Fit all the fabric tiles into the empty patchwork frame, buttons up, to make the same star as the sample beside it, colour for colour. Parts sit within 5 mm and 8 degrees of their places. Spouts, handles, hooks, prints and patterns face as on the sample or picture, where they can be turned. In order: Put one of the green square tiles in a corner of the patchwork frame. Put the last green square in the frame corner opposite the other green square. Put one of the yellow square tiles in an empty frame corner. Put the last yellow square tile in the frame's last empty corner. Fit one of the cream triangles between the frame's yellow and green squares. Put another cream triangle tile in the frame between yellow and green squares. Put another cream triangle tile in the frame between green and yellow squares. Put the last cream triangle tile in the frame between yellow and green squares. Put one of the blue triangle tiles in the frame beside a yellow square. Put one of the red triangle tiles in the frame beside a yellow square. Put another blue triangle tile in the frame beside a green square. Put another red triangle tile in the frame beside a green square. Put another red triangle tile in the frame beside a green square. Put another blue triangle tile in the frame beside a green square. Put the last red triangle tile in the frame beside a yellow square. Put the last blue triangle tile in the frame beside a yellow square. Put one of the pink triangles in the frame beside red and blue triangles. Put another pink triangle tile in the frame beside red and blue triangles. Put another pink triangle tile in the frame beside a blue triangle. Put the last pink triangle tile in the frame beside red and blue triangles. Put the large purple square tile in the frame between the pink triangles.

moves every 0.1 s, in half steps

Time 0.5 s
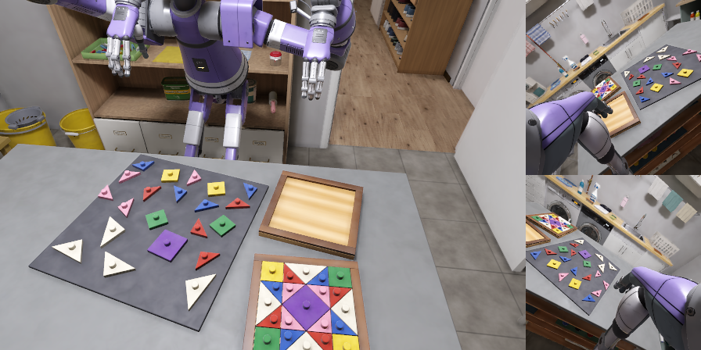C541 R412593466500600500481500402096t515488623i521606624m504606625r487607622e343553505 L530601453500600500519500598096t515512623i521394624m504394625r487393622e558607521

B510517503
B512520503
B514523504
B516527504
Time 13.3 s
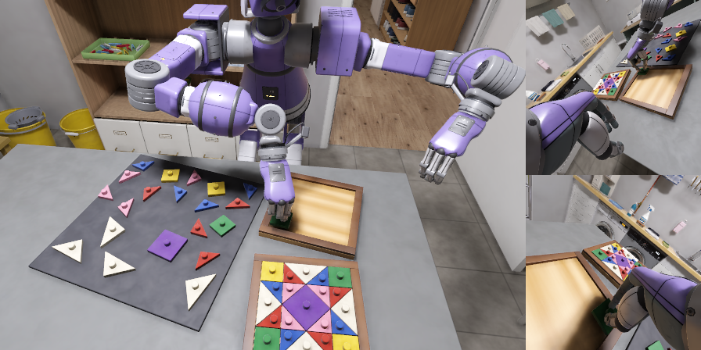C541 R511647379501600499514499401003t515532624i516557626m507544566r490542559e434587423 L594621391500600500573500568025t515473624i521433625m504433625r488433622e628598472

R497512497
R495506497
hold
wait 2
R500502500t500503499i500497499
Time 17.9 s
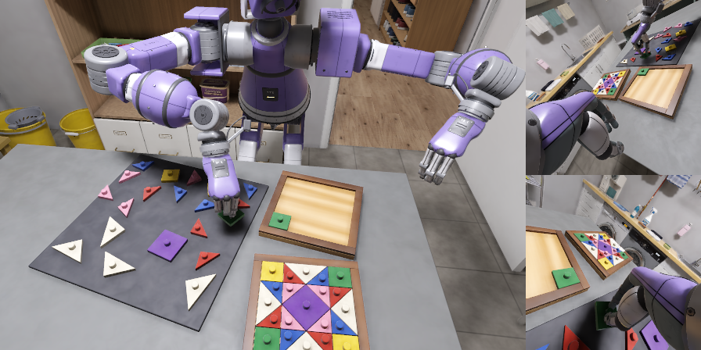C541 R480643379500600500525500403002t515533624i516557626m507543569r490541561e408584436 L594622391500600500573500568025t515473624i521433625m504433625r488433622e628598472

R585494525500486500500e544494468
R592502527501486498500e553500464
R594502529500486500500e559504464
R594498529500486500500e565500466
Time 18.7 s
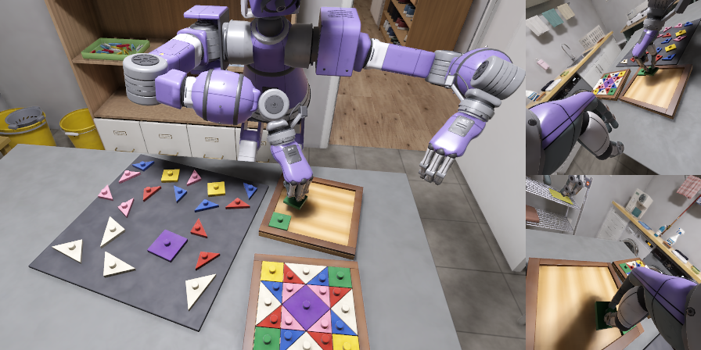C541 R522642392500600500546500411002t515533625i516557626m507544566r490542559e435584423 L594622391500600500573500568025t515473624i521433625m504433625r488433622e628598472

R594498529500486500500
R592500529500486500500e580500488
R586500527500486500500e574498493
R578500525499486498500e563514496
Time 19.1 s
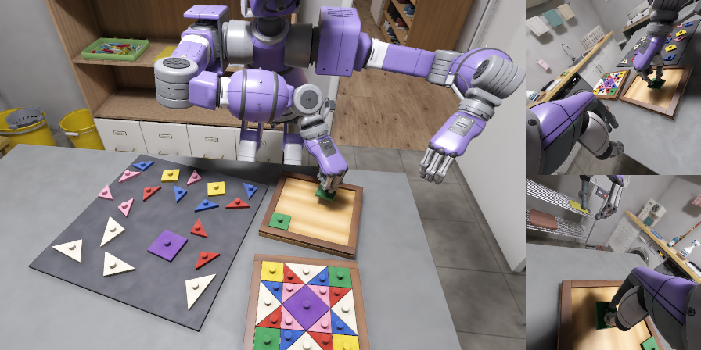C541 R542642399499600500556501417002t515533625i516557626m507544566r490542559e453584420 L594621391500600500573500568025t515473624i521433625m504433625r488433622e628598472

R561506518499488498500e548536498
R546510514500488500500e533544501
R527514509500492500500e520538501
R514514504e510526501
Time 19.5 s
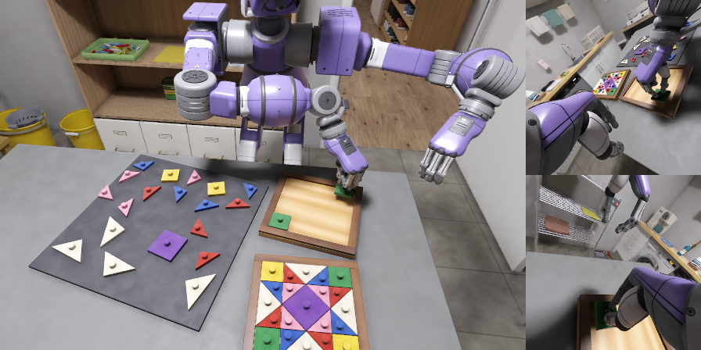C541 R553644402500600500562500422002t515533625i516557626m507544566r490542559e461592420 L594621391500600500573500568025t515473624i521433625m504433625r488433622e628598473

R504508501501498498500e502516501
Re500508500
hold
hold
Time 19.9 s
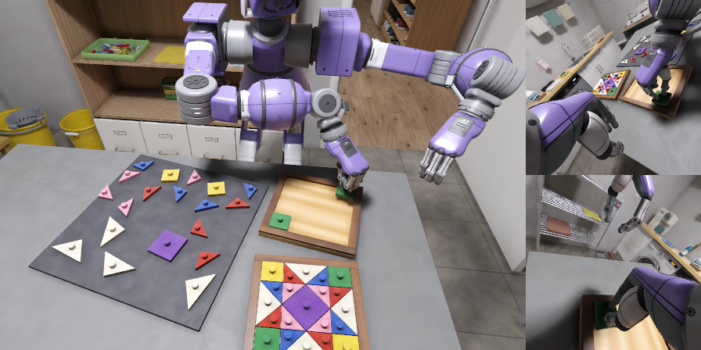C541 R553645402500600501563500422002t515533625i516557626m507544566r490542559e461594420 L594621391500600500573500568025t515473624i521433625m504433625r488433622e628598472

R501504498498496499500
R501510498498494501500
R500514500
R502516501500498500500
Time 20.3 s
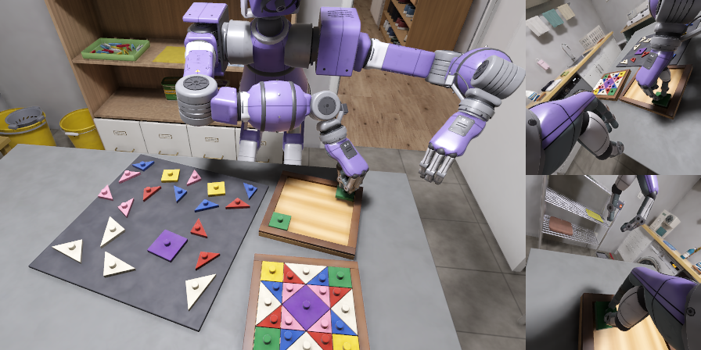C541 R553646402500600499565500424002t515533625i516557626m507544566r490542559e461595420 L594621391500600500573500568025t515473624i521433625m504433625r488433622e628598472

R504512501
R505508503
hold
hold
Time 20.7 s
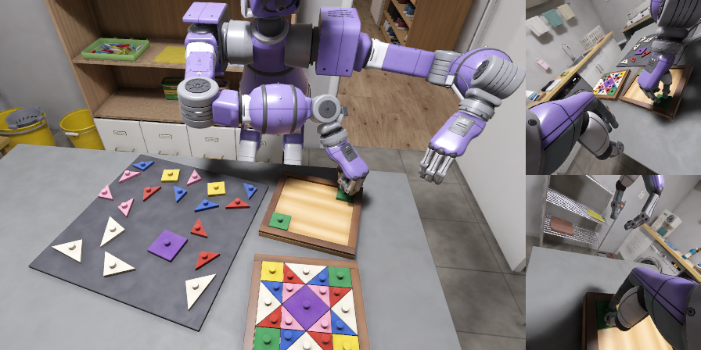C541 R554649402500600499565500424002t515533625i516557626m507544566r490542559e462596420 L594621391500600500573500568025t515473624i521433625m504433625r488433622e628598472

hold
R500500500t500504499i501496499
Rt499500500i500499500e499514502
R500502500t500499500i500501500
Rt500498500i500501500e499518502
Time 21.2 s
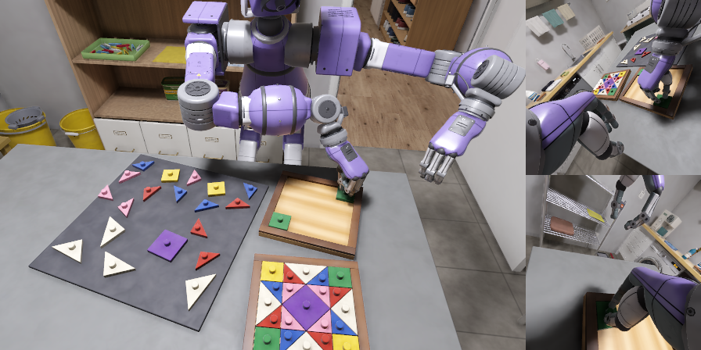C541 R554649402500600499565500424004t515532625i516558627m507544566r490542559e462598420 L594621391500600500573500568025t515473624i521433625m504433625r488433622e628598473

Rt501498500i500502500
R500500500t500497500i499503500
Rt500493500i499511499m500500502r500499503
R500498500t500495500i499510499r500499505
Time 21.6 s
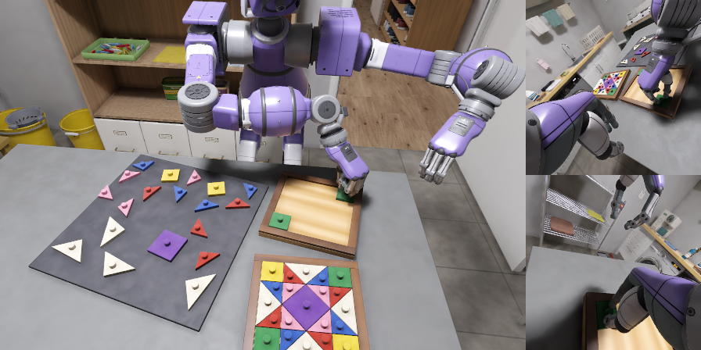C541 R554649402500600499565500424009t515528625i515561626m507544567r490541560e462600421 L594621391500600500573500568025t515473624i521433625m504433625r488433622e628598472

R500486500t500498500i500506499r500499505
R496472501m500500502r500500504
R478470504500498500500i500499500
R461476506t500501500m500500502
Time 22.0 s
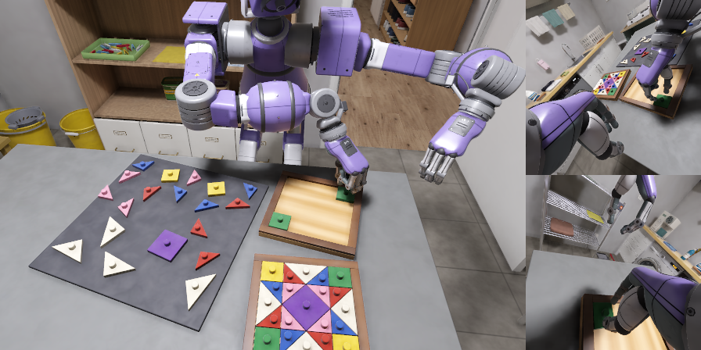C541 R552644403500600499566500425015t515526625i515568625m507543569r490541565e460597420 L594621391500600500573500568025t515473624i521433625m504433625r488433622e628598472

R440486509m499500502
R422496512m499500502
R411500516500498500500m500500502e408500511
R402500517m500500502e402496517
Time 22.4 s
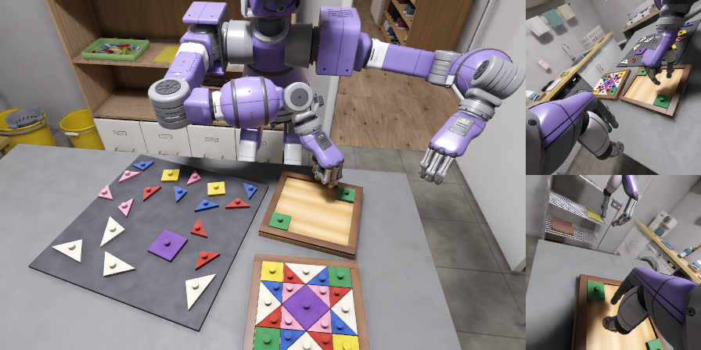C541 R536642405500600499566499425014t515527625i515568626m506543571r490541566e443597421 L594621390500600500573500568025t515473624i521433625m504433625r488433622e628598472

R398500516502498501500m500500502e402494526
R396500518m500500502
R398500516
R398502518
